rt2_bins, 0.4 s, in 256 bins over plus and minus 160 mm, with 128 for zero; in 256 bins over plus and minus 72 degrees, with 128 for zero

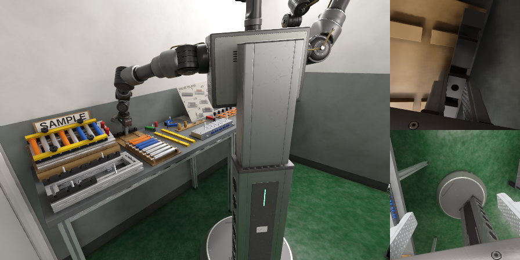R 316 -283 423, 0 0 -100, -62 -78 0, 110. L 502 727 34, 21 18 -96, 73 63 27, 20. Base. Camera -780 267 525, 93 -2 -38, -5 -100 -7

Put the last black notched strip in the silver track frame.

0 128 128 128 128 128 128 0 123 123 147 128 128 128 220 128 128 128
